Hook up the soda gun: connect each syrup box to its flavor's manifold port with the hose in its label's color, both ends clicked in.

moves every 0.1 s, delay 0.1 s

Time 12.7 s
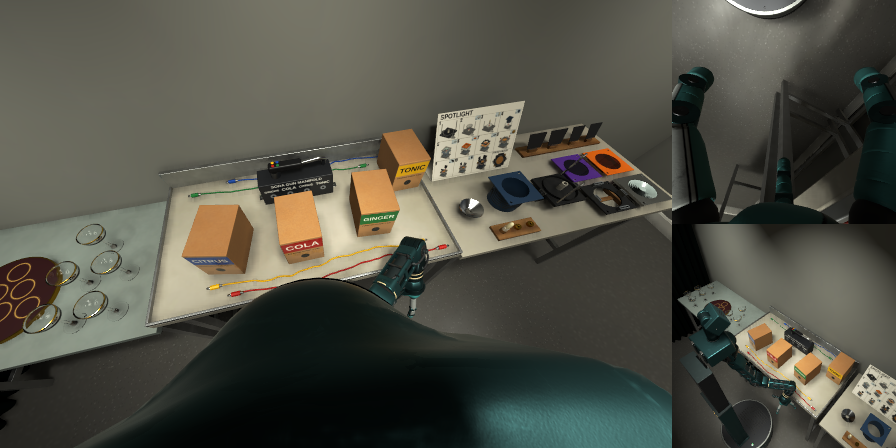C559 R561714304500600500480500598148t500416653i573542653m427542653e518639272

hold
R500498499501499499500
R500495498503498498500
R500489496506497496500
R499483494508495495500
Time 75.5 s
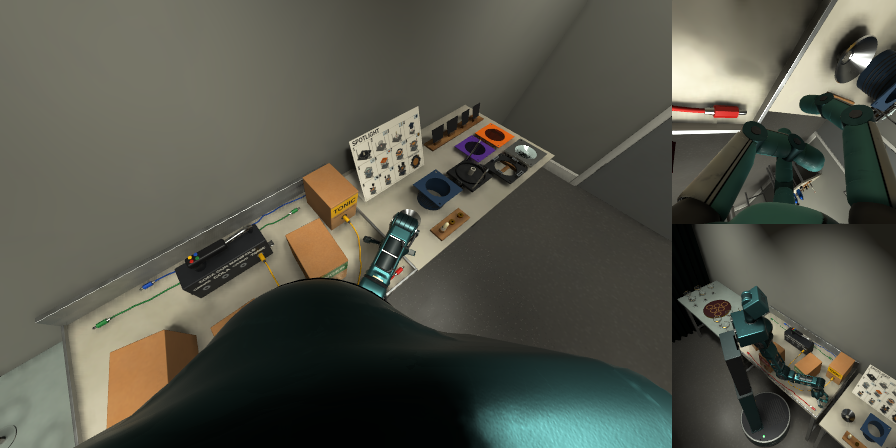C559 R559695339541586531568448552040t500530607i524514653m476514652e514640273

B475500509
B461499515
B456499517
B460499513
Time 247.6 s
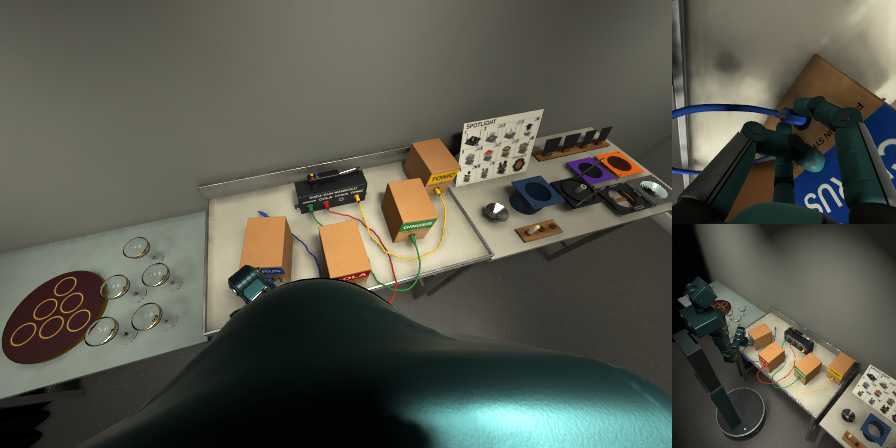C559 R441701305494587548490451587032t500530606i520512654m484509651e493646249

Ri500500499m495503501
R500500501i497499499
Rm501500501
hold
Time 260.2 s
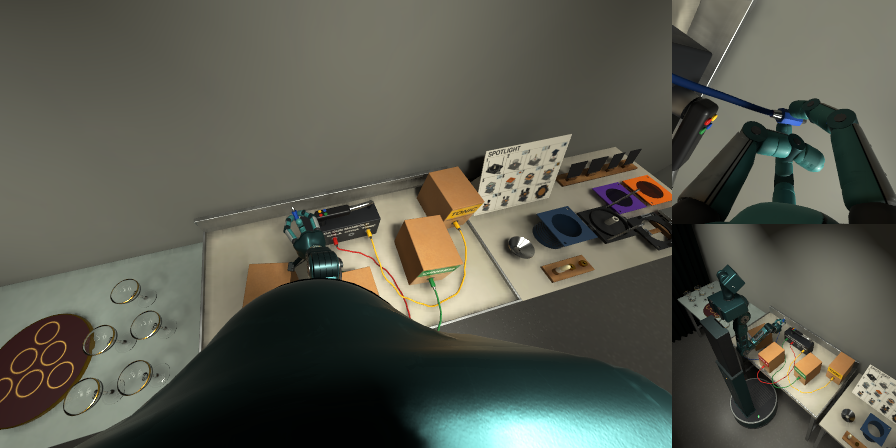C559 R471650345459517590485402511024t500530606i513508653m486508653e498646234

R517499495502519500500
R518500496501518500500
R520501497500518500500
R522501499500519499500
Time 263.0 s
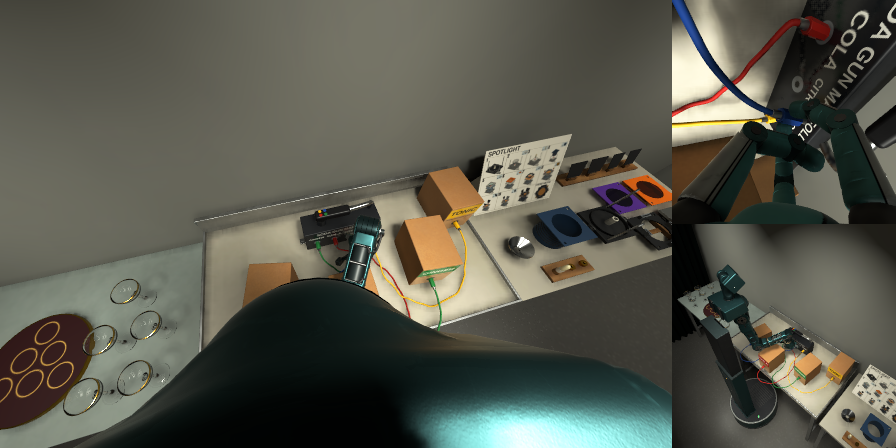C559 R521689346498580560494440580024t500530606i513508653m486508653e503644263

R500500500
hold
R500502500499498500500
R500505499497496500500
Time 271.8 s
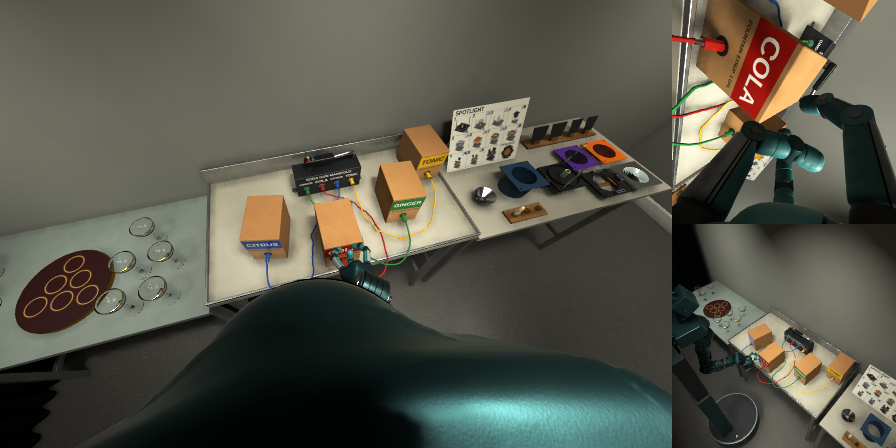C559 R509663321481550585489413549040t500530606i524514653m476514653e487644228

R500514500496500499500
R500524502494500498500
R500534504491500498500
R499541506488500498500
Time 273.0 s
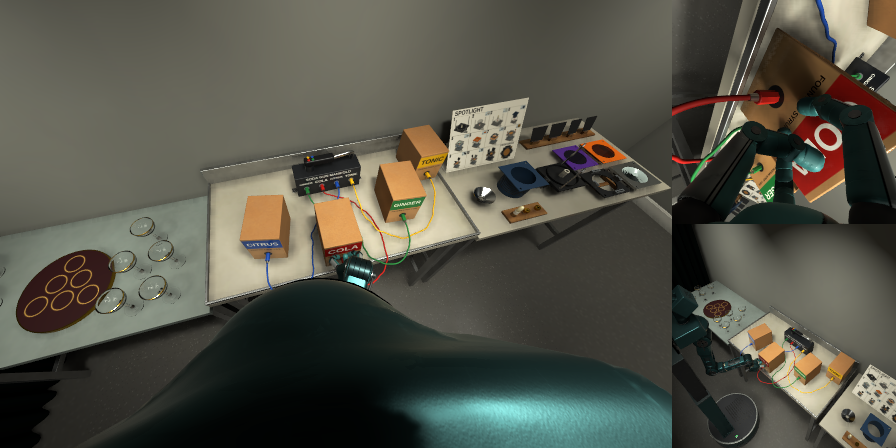C559 R507693329484569571485428567036t500530606i521512651m478512651e494646238

R493500533i508505504m494504504
R492499539i510506505m492505505
R491499541i511506505m491505505
R492499540i513507505m487507505
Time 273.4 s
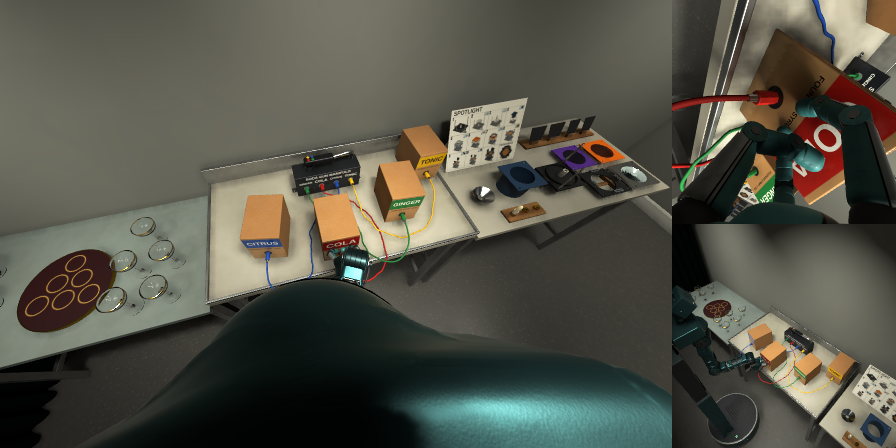C559 R505693336484569570485428568033t500529606i520511650m481511651e496647245

R493499537
R493498533
R493498530
R495498525
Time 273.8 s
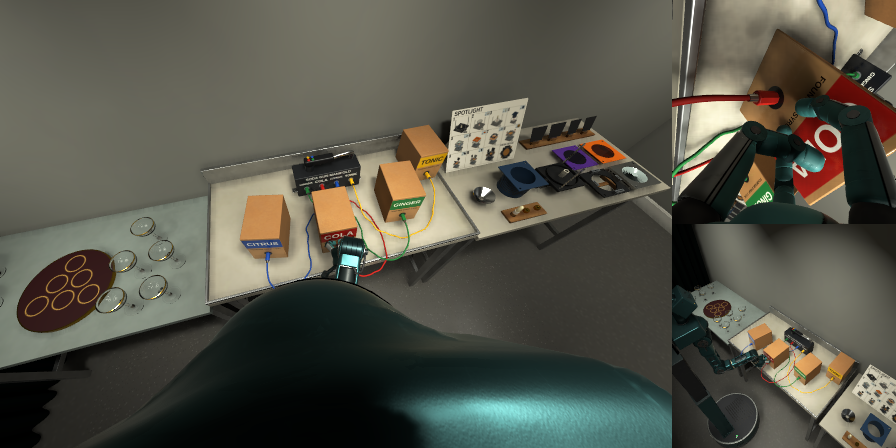C559 R503693344484569570485428568033t500530606i520511650m481511651e497646252

R496498521
hold
hold
Ri505503502m494504502
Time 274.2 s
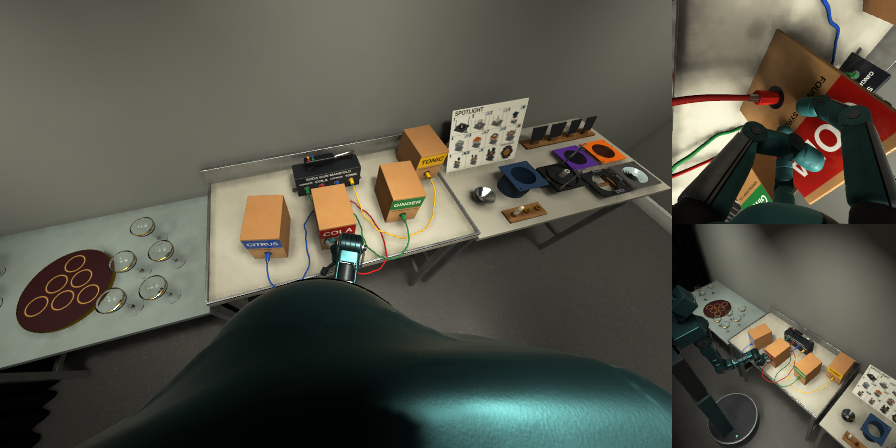C559 R503693346484569571485428567034t500529606i521512651m480511651e498646253

Ri507504502m491505502
Ri509505503m488507502
R500498505i512507503m484509502
R501498500i514508504m482510503
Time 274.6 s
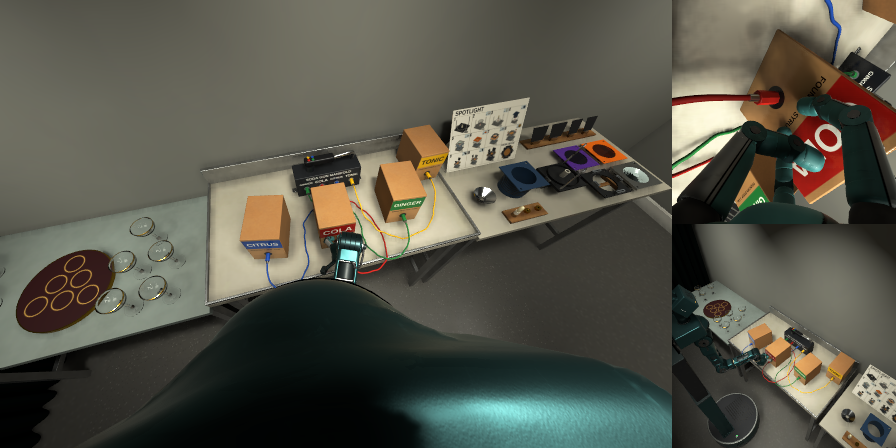C559 R503693347484569571485428567037t500530606i521512652m478513651e498646254

R503497493i515509504m482510504
R505495483
R507491474502500500500i491495497m512493498
R508481468504500501500i488493496m516491497
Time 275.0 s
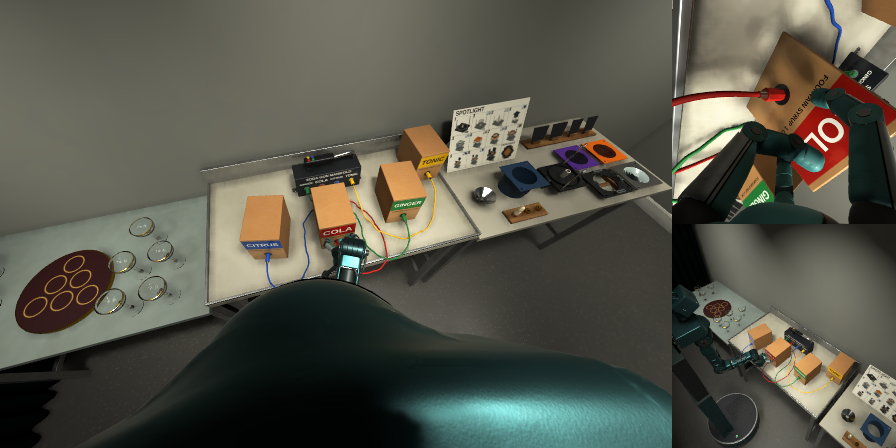C559 R505691341484568571485427567061t500530606i536521656m461522655e498646248

R508472465506500501500i489494497m513492497
R507467466507500501500m504498499
R507467471507500501500
R506472476506500501500
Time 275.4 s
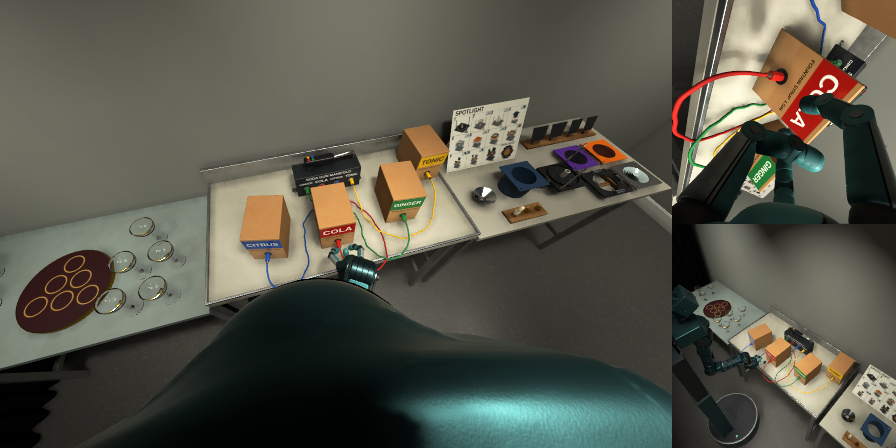C559 R508679327483561577486421560040t500529606i524514652m476514652e493646235

R504478481504501501500
R503484487503501501500
R502490492502500501500
R501496496
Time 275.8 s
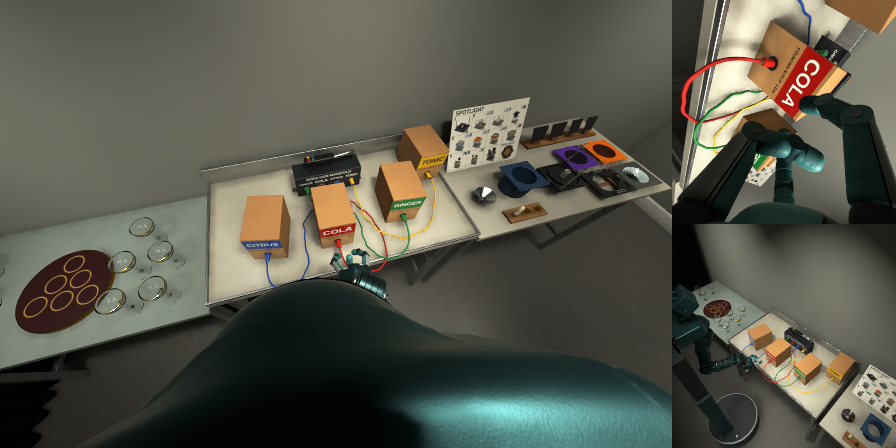C559 R510669319483556581488417555040t500530606i523513652m476514652e487644227

hold
hold
hold
hold
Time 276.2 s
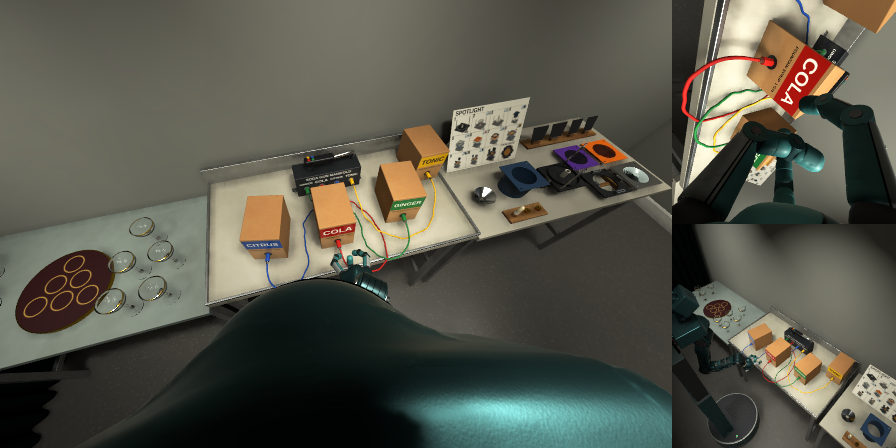C559 R510669318482556581488417555039t500529606i523513652m476514652e487644227

Rt500481527i496497500m505497500
Rt500452543i501500500m500500501
Rt500446538i506503500m494503500
Rt500454520i512507500m488507500
Rt500466507i515509500m485509500
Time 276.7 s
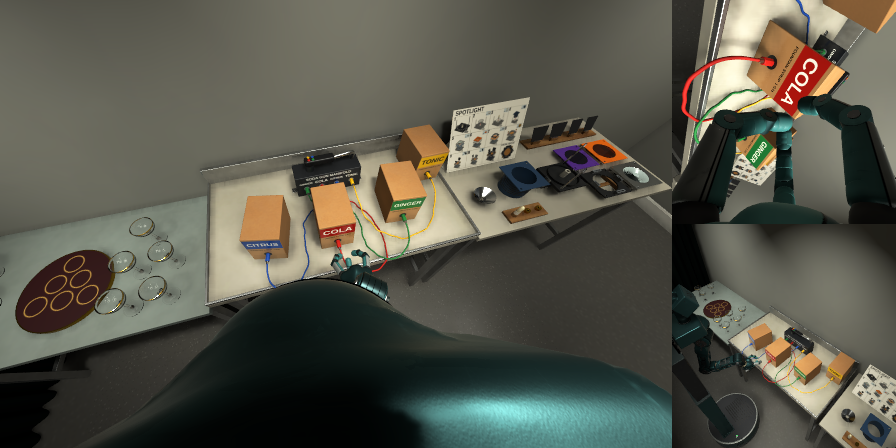C559 R510669319483556581488417555026t500490646i523514652m477514653e487644227

Rt500479503i516509500m484509500
Rt500479501i516509500m484509500
Rt500480500i516509500m484509500
Rt500479500i517510500m483510500
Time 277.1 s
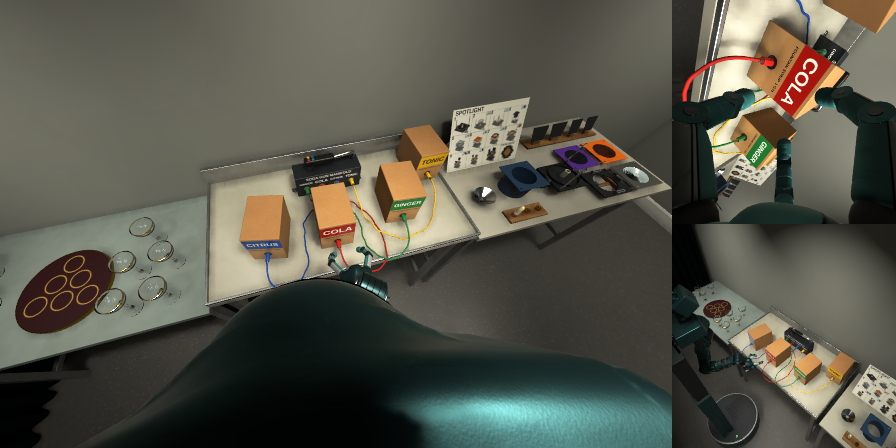C559 R510669319483556581488417555083t500451653i544525653m456525653e487644227

Rt500482500i517510500m483510500
Rt500482500i515509500m484509500
Rt500482500i514508500m488507500
Rm489507499
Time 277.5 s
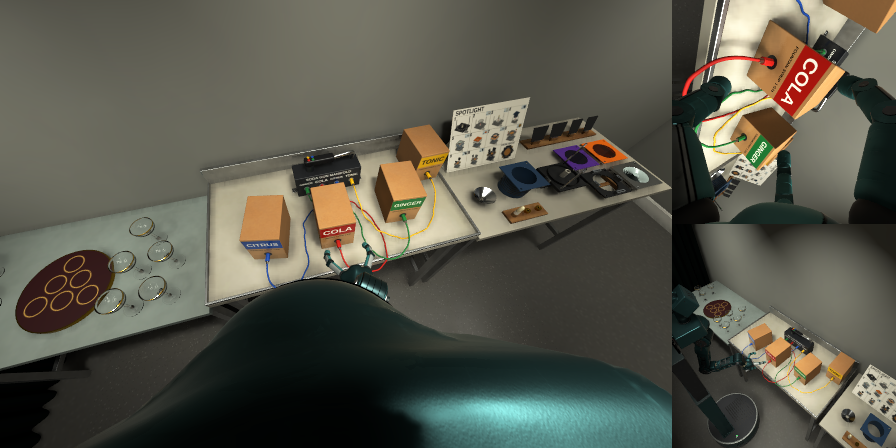C559 R510669319483556581488417555131t500426653i563537653m436537653e487644227

Rt500493499i507504499
hold
Rt500498500i502501500
Rt500499500
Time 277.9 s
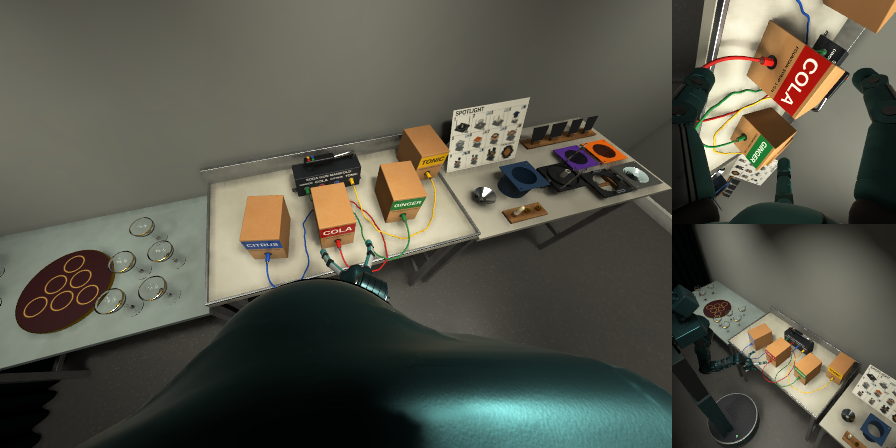C559 R510669319483556581488417555148t500417653i572541652m427542652e487644227

hold
hold
hold
hold
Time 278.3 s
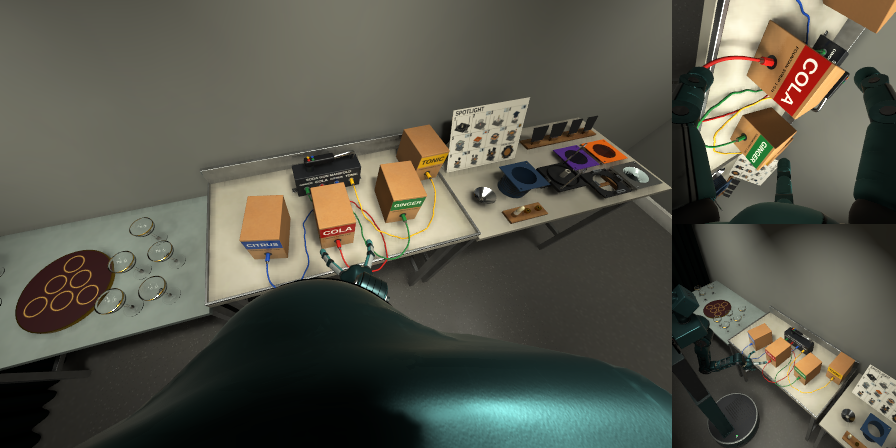C559 R510669319483556581488417555148t500416653i573542653m427542652e487644227

hold
hold
hold
hold
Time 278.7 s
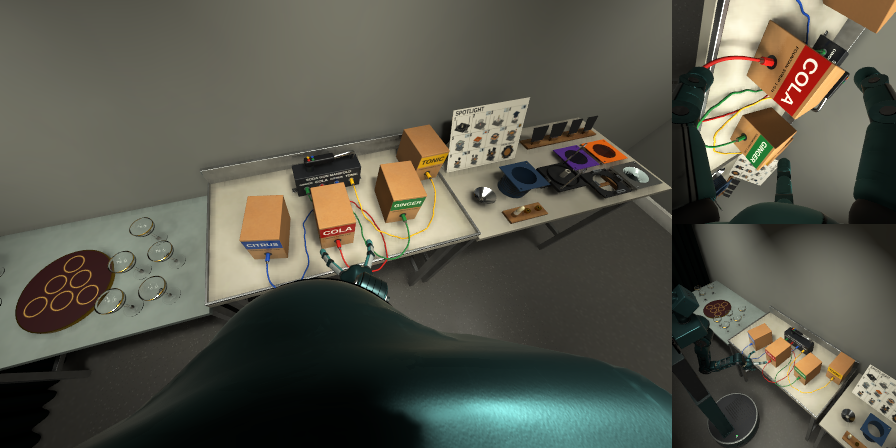C559 R510669319483556581488417555148t500416653i573542653m427542652e487644227

done
